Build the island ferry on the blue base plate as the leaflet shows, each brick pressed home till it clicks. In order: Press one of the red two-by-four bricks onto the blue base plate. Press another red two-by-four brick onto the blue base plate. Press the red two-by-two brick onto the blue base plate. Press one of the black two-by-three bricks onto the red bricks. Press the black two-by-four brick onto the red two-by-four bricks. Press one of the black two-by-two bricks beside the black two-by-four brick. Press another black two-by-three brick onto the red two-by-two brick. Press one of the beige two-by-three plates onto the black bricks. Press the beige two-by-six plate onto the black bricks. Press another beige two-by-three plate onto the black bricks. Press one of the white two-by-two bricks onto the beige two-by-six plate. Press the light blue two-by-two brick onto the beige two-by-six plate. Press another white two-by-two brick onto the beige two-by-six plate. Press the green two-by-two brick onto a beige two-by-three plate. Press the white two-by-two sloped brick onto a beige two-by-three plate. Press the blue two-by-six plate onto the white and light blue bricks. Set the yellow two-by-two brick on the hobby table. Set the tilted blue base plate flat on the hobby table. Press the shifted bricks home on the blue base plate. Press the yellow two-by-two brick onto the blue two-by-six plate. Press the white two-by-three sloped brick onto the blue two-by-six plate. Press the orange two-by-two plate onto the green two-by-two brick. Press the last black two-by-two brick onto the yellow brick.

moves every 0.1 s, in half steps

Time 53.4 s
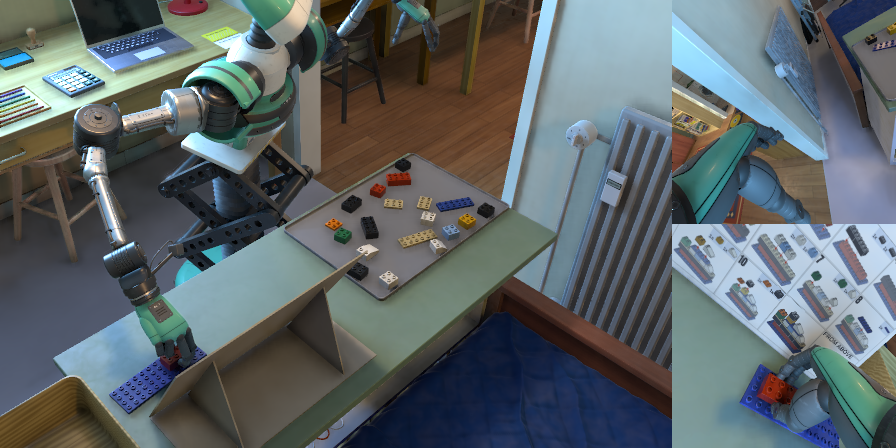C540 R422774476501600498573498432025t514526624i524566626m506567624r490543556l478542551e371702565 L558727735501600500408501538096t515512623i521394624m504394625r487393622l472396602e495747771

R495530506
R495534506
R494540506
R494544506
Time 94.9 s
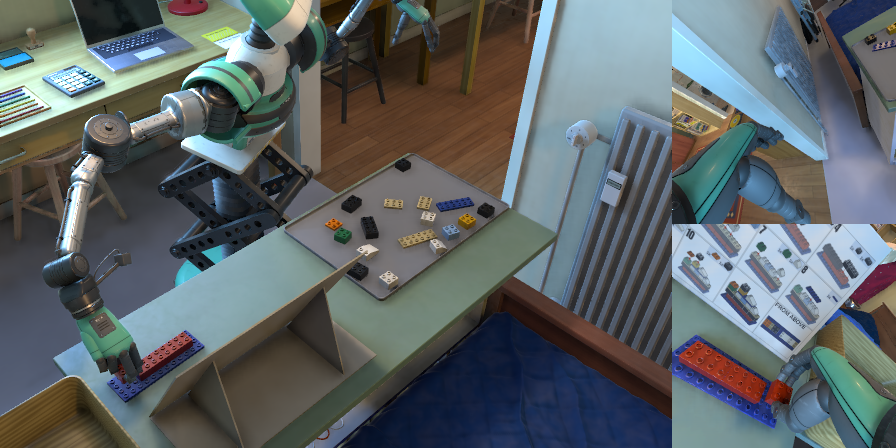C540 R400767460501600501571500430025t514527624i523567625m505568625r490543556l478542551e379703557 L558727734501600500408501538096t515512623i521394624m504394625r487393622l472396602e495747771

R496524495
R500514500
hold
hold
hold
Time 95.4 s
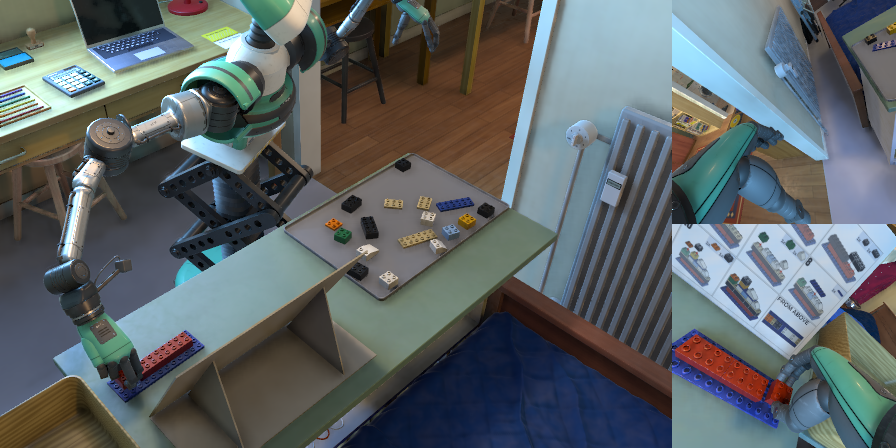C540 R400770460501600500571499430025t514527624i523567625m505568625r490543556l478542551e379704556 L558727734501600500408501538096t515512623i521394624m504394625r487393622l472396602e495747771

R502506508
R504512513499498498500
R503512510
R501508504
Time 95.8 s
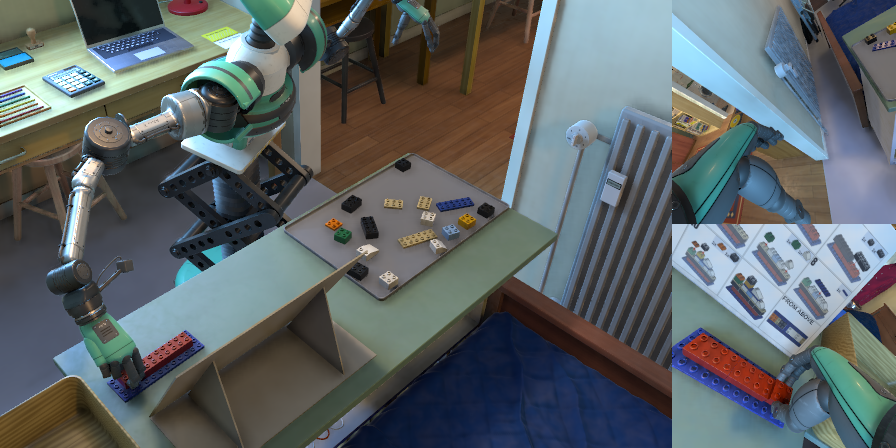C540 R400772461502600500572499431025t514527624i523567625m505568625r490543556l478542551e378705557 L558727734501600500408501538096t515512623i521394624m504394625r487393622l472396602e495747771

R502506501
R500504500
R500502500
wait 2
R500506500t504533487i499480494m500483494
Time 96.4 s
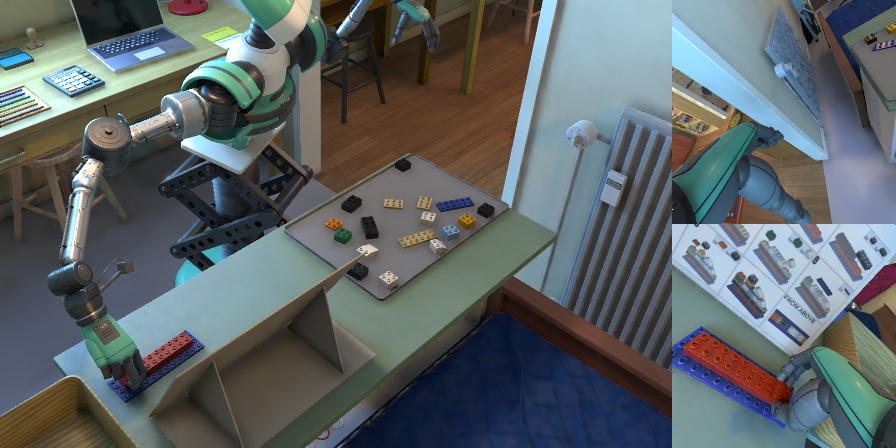C540 R400772461502600500572499431025t514527624i523567625m505568625r490543556l478542551e378705557 L558727734501600500408501538096t515512623i521394624m504394625r487393622l472396602e495747771

R501510502t504534486i499480493m500483493
R499514502i498480493
R499518502m500483493
R499522504
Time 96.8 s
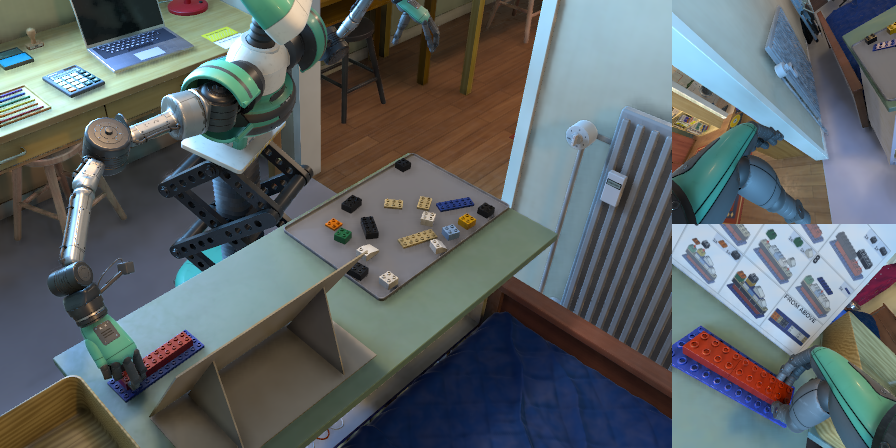C540 R400773461502600499572498430025t514527624i523567625m506567624r490543556l478542551e378706557 L558727735501600500408501538096t515512623i521394624m504394625r487393622l472396602e495747771

R499522504
R497526505
R497530505t506535485i498481494
R497532505
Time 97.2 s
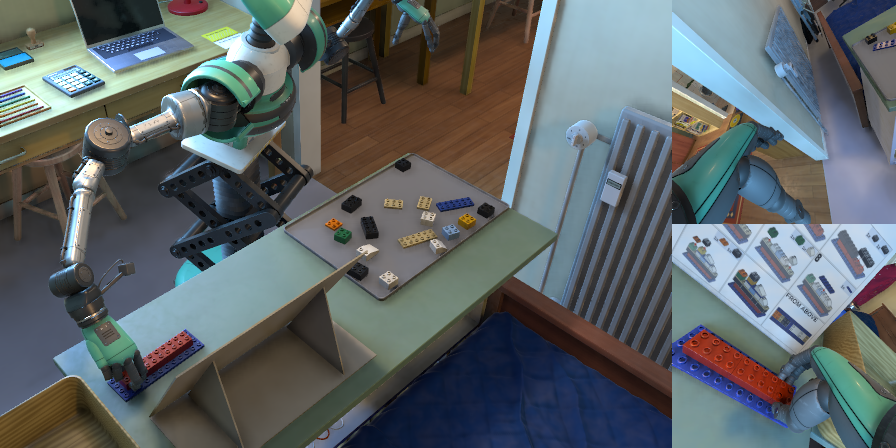C540 R401774462503600499572497430025t513527624i523567625m506568624r490543556l478542551e378706557 L558728735501600500408501538096t515512623i521394624m504394625r487393622l472396602e495747771

R499504496500500500500
R499504496502498501500
hold
R500504500500500500500
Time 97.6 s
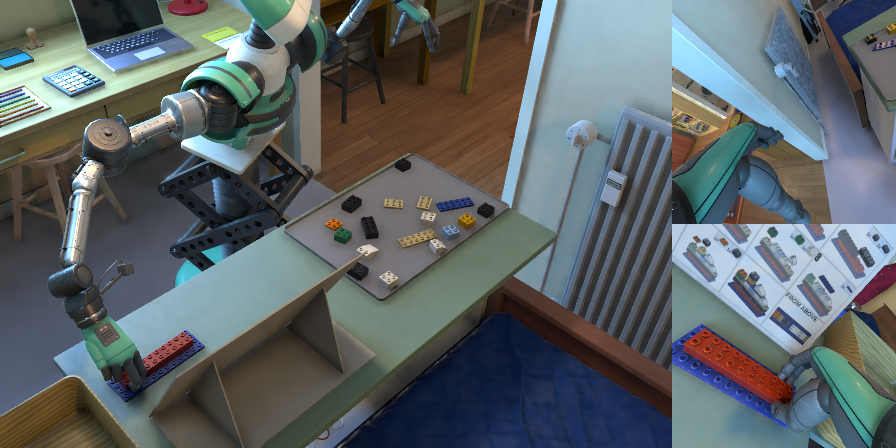C540 R400774462502600499572498431025t514527624i523567625m506568624r490543556l478542551e378706557 L558727734501600500408501538096t515512623i521394624m504394625r487393622l472396602e495747771

hold
hold
R498502501501498502500t503527491i499485496m500487496
R499500502t501510498i500495499m500495499
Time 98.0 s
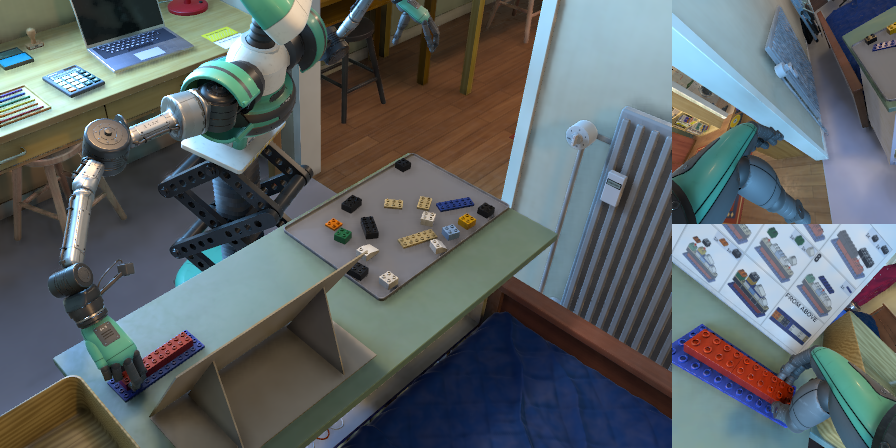C540 R400774462502600499572498431025t514527624i523567625m506568625r490543556l478542551e378706557 L558727734501600500408501538096t515512623i521394624m504394625r487393622l472396602e495747771

R500500500t500499500i500501500m500501500
R500500500t500499500
Rt500499500i499502500m500502500
R500494500
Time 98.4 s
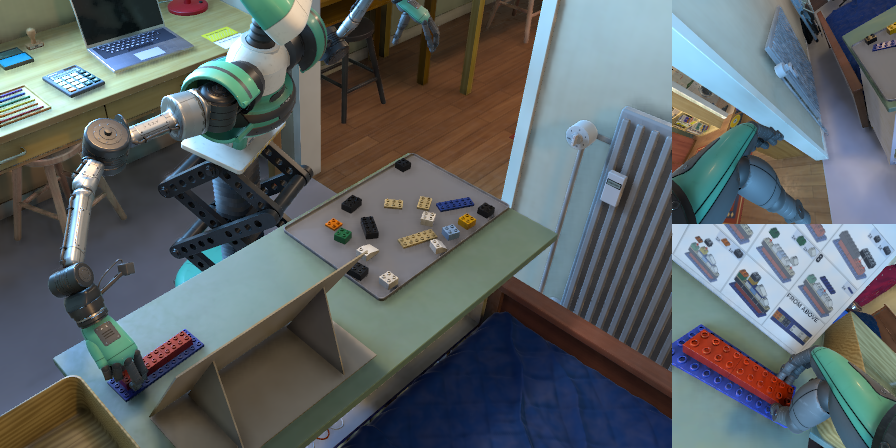C540 R400774462502600499572498431030t513524624i523569625m506570625r490543556l478542551e378706557 L558727734501600500408501538096t515512623i521394624m504394625r487393622l472396602e495747771

R500480500t500497500i500504500m500504500
R503464503t501494500i500505500m500505500r500499502l500499501
R527458519500498500500t501495500i501504500r500498506l501498505
R553460536500494500500t501497500i501501500m500501500r500499504l500499504
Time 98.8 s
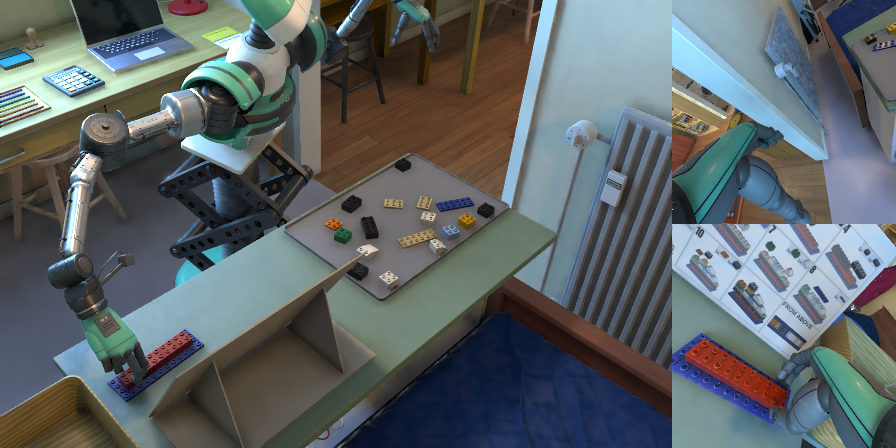C540 R403768463502600499573498431039t514520624i523574626m506574625r490542558l478541553e376702559 L558727734501600500408501538096t515512623i521394624m504394625r487393622l472396602e495747771

R572472549500484500500t501500500r500499503l500499503
R582484555502472499500r500500502l500500502
R579492553502466499500
R572498549502464499500r500500502
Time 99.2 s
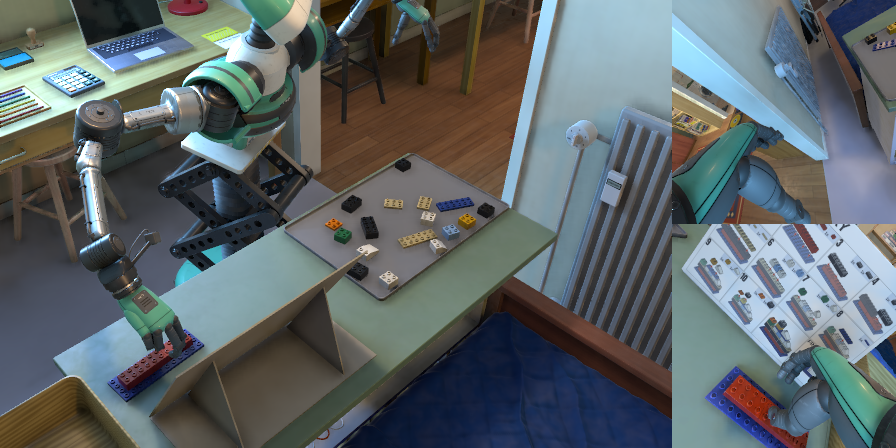C540 R419763474501600499584499445039t515520624i524574626m506574625r490541562l478540556e373698563 L558727734501600500408501538096t515512623i521394624m504394625r487393622l472396602e495747771

R568500546502462499500r500500502l500500502
R568500546502460499500e509502489
R568500546500462500500r500500502
R568502546500462500500l501500501
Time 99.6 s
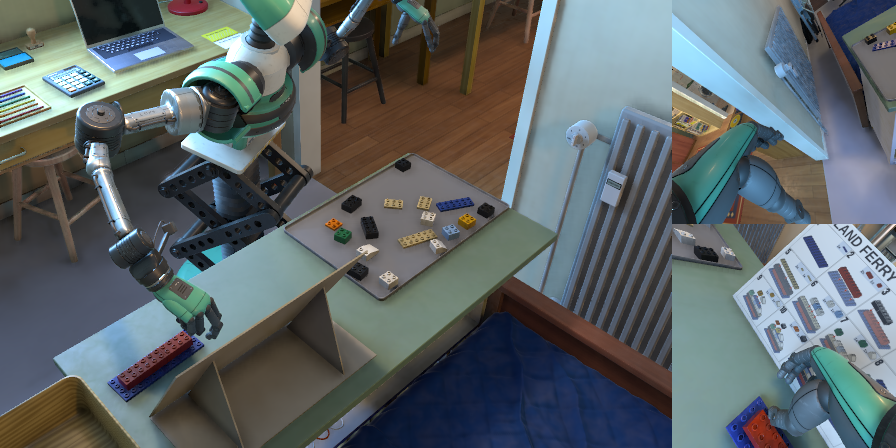C540 R434763484501600500596499471039t515520624i524574626m506574625r490541564l478540558e374698562 L558727734501600500408501538096t515512623i521394624m504394625r487393622l472396602e495747771

R568502546502462499500 L500500500
R568500546502462499500r500499501
R568500546502462499500l500499501
R568500546500462500500
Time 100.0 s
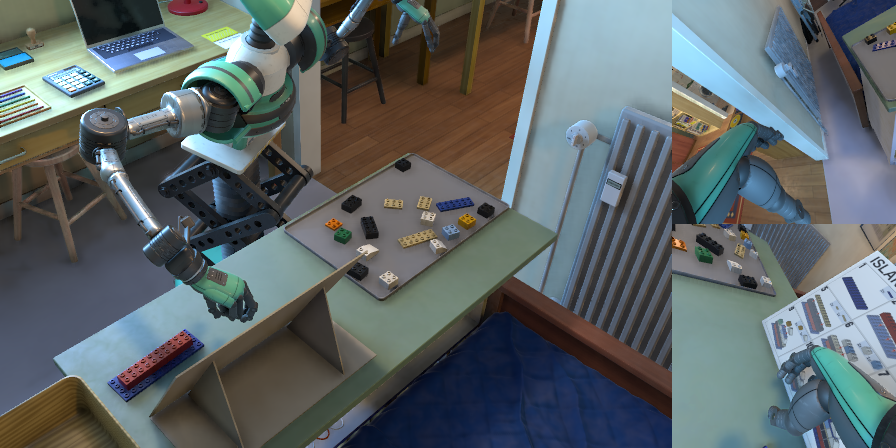C540 R448763494500600500600500500039t515520624i524574626m506574625r490540566l479539559e378700558 L558727734501600500408501538096t515512623i521394624m504394625r487393622l472396602e495747771

R568500546500462500500
R568500546500462500500
R568500546502462499500
R568500546502464499500
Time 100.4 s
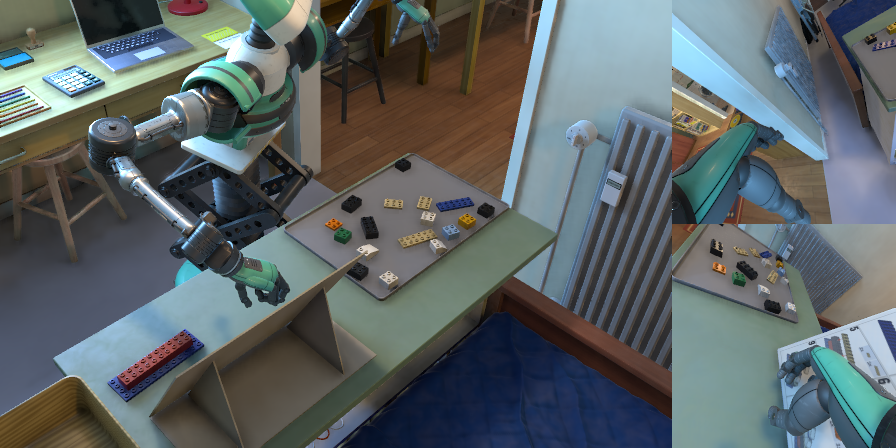C540 R463763504500600500596500528039t515520624i524574626m506574625r490540566l479539560e384703552 L558727734501600500408501538096t515512623i521394624m504394625r487393622l472396602e495747771

R568500546500464500500
R569500548500462500500
R569502548500462500500
R568500546500462500500
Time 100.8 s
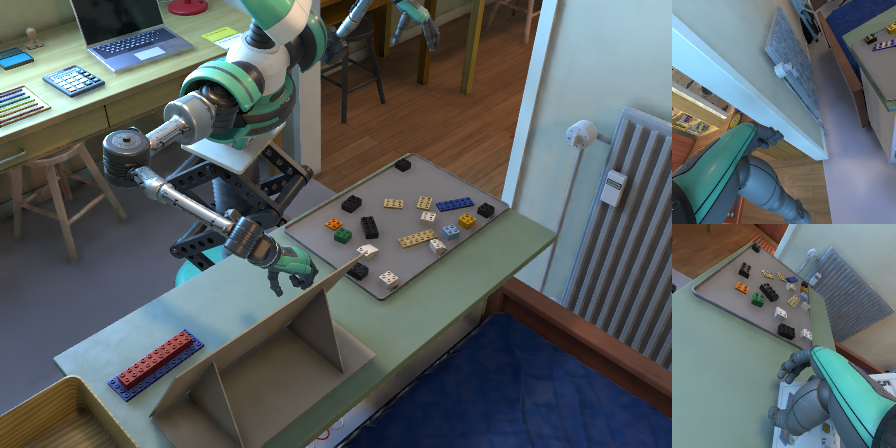C540 R478764514500600500584500553039t515520624i524574626m506574625r490540566l479539560e393706546 L558727734501600500408501538096t515512623i521394624m504394625r487393622l472396602e495747771

R568500546500462500500
R568500546502462499500
R574500551502464499500
R581500553499468498500
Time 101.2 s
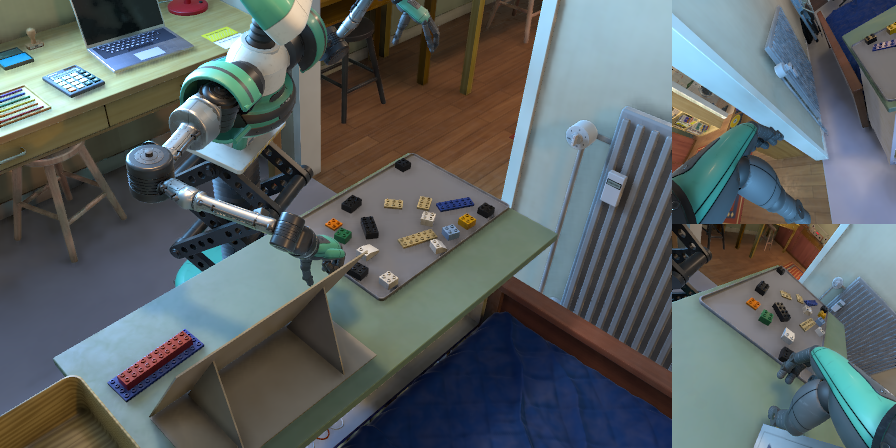C540 R494764525500600500566500575039t515520624i524574626m506574625r490540566l479539560e406711540 L558727734501600500408501538096t515512623i521394624m504394625r487393622l472396602e495747771

R582500555499478498500
R577500552500488500500
R564500545500494500500
R551500537
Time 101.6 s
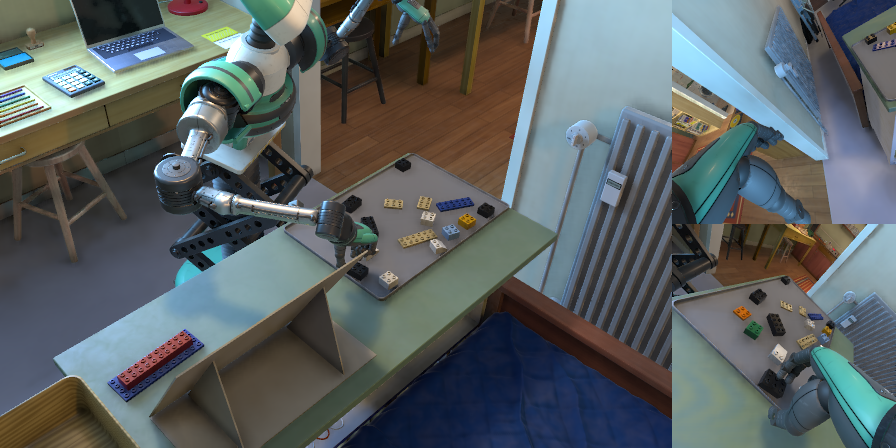C540 R510764536499600500557500582039t515520624i524574626m506574625r490540566l479539560e420715537 L558727734501600500408501538096t515512623i521394624m504394625r487393622l472396602e495747771

R535498525
R522498516
R511500507
hold
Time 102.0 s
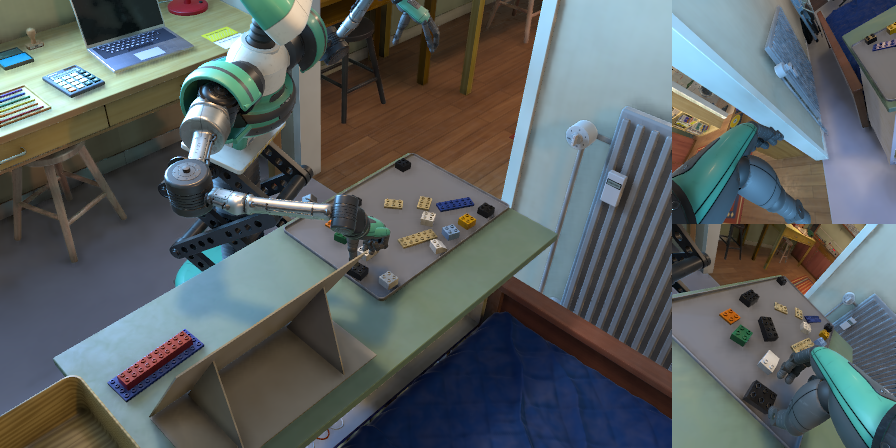C540 R516764540500600500557500582039t515520624i524574626m506574625r490540566l479539560e424717537 L558727734501600500408501538096t515512623i521394624m504394625r487393622l472396602e495747771

R500500500
hold
hold
R496510501500504500500
R494524500500506500500
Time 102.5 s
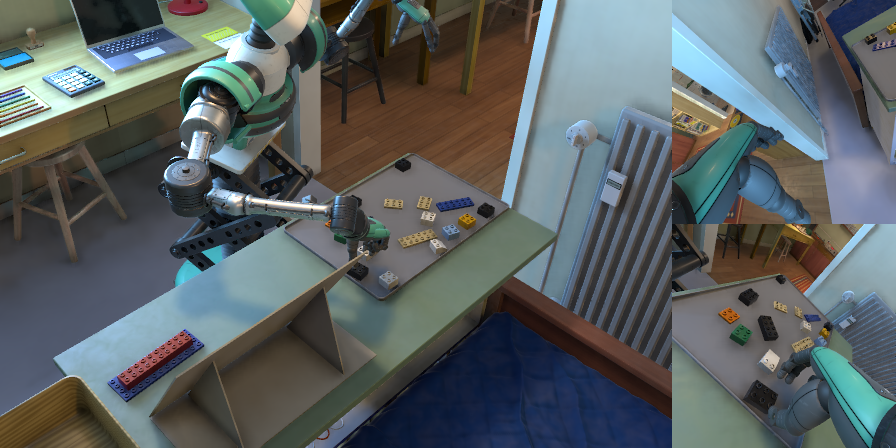C540 R515765540500600500558500581039t515520624i524574626m506574625r490540566l479539560e424717537 L558727734501600500408501538096t515512623i521394624m504394625r487393622l472396602e495747771

R494532500500506500500
R494532502
R496524501500502500500
R498518501
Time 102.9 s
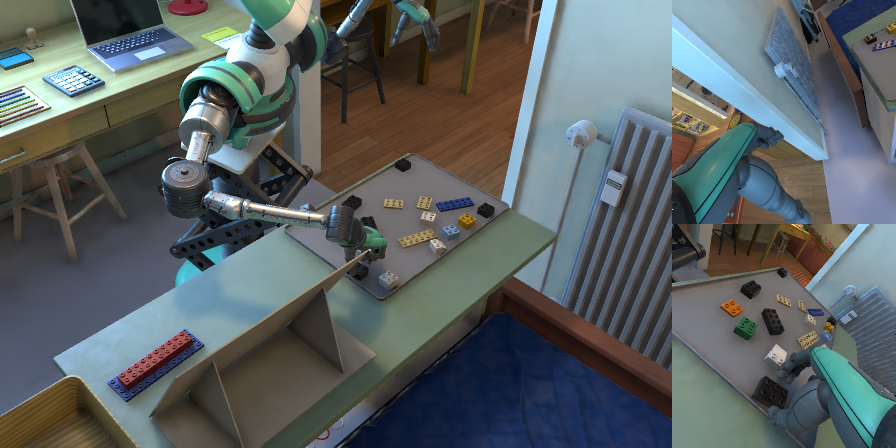C540 R514772540500600500560500580039t515520624i524574626m506574625r490540566l479539560e422718537 L558727734501600500408501538096t515512623i521394624m504394625r487393622l472396602e495747771

R500510500
R502502501
R504498507
R507498510e502492499
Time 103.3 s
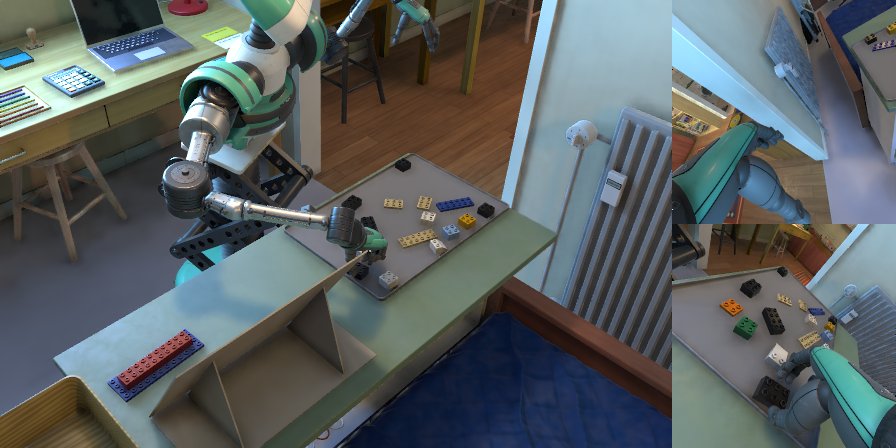C540 R515772541500600500560500580039t515520624i524574626m506574625r490540566l479539560e423718537 L558727734501600500408501538096t515512623i521394624m504394625r487393622l472396602e495747771

R510500512
R510500512
R505506509
R501508502
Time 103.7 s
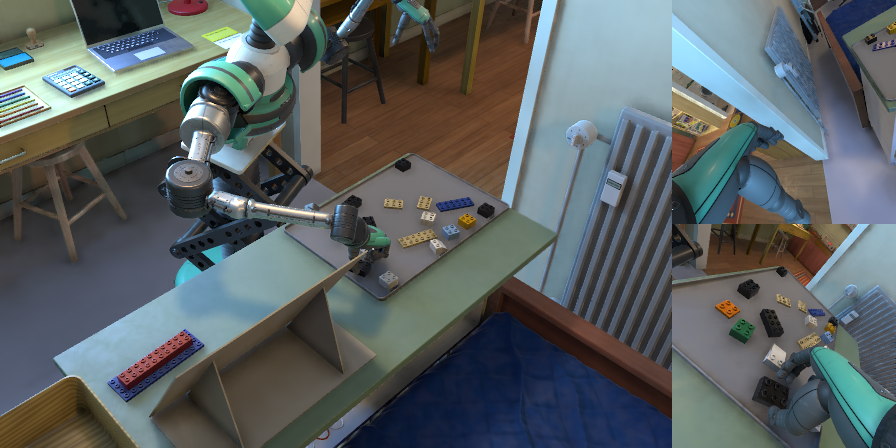C540 R517773543500600500560500580039t515520624i524574626m506574625r490540566l479539560e424717537 L558727734501600500408501538096t515512623i521394624m504394625r487393622l472396602e495747771

R498506501
hold
R500500500
hold
R500500500500498500500t500502500i500497500m500498500
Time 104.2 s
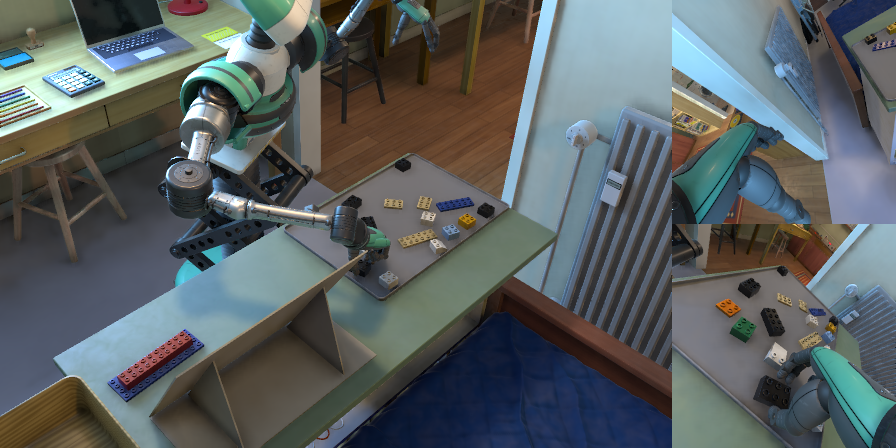C540 R517774543500600500560500580039t515520624i524574626m506574625r490540566l479539560e424718537 L558727734501600500408501538096t515512623i521394624m504394625r487393622l472396602e495747771

R498500501500486500500t500504500i500494500m500496500
R499498502500476500500t500504500m500496500
R499498502500482500500t500504500i500494500m500496500
Rt500503500i500494500m500496500
